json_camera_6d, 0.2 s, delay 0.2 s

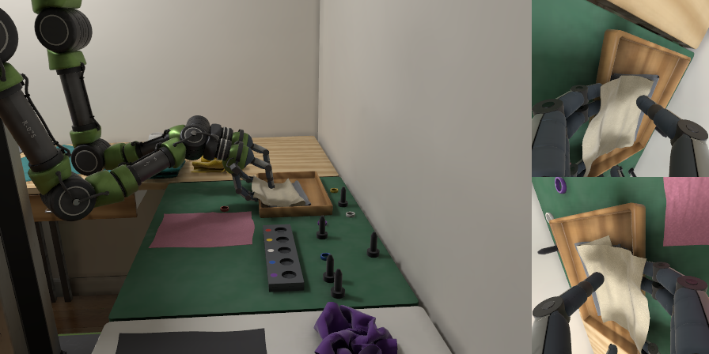R -11 36 1280, 59 76 29, -81 57 16, 40, tips 0 -29 145, 12 28 147, -12 28 147. L -18 -12 1419, 59 76 29, 79 -61 0, 39, tips 0 29 145, 12 -27 146, -12 -28 146. Base. Camera 509, -2 -94 -33
{"right": {"position": [-0.011, 0.036, 1.280], "rotation": [0.043, 0.328, -0.944, -0.809, 0.566, 0.159], "gripper": 0.040, "thumb": [0.000, -0.029, 0.145], "index": [0.012, 0.028, 0.147], "middle": [-0.012, 0.028, 0.147]}, "left": {"position": [-0.018, -0.012, 1.419], "rotation": [-0.178, -0.233, 0.956, 0.791, -0.612, -0.002], "gripper": 0.039, "thumb": [0.000, 0.029, 0.145], "index": [0.012, -0.027, 0.146], "middle": [-0.012, -0.028, 0.146]}, "base": [0.000, 0.000, 0.000]}

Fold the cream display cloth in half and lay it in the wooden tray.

{"right": {"position": [-0.016, 0.038, 1.280], "rotation": [0.043, 0.328, -0.944, -0.809, 0.566, 0.159], "gripper": 0.025, "thumb": [0.000, -0.020, 0.145], "index": [0.012, 0.024, 0.147], "middle": [-0.012, 0.019, 0.147]}, "left": {"position": [-0.023, -0.010, 1.420], "rotation": [-0.178, -0.232, 0.956, 0.791, -0.612, -0.002], "gripper": 0.026, "thumb": [0.000, 0.021, 0.145], "index": [0.012, -0.021, 0.146], "middle": [-0.012, -0.021, 0.146]}, "base": [0.000, 0.000, 0.000]}
